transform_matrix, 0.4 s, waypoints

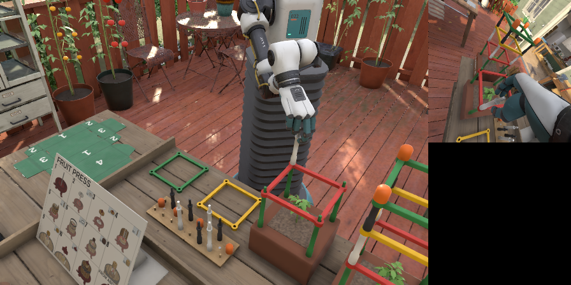R 610 -156 359, 3 1 -100, 97 24 3, 27, tips 15 26 125, 24 68 125, 6 68 125, -10 40 66, -22 40 58. Base. Camera 1312 -477 869, -80 9 -59, 11 99 0
matrix: -0.238 0.971 0.031 0.610 0.971 0.238 0.008 -0.156 0.001 0.033 -0.999 0.359; gripper: 0.027; thumb: 0.015 0.026 0.125; index: 0.024 0.068 0.125; middle: 0.006 0.068 0.125; ring: -0.010 0.040 0.066; little: -0.022 0.040 0.058
base: 0.000 0.000 0.000

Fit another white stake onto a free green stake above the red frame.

matrix: -0.221 0.975 0.030 0.607 0.975 0.221 0.009 -0.170 0.002 0.031 -1.000 0.411; gripper: 0.028; middle: 0.006 0.069 0.125; little: -0.021 0.040 0.059
